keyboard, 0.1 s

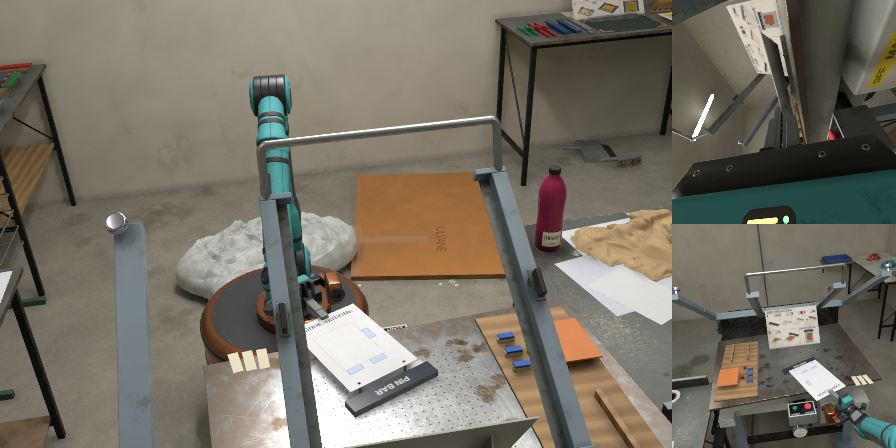R -94 1063 1418, 53 -1 -85, 0 100 0, 0. Base. Camera 1090, -3 49 87, 100 6 0

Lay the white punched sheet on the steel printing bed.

-
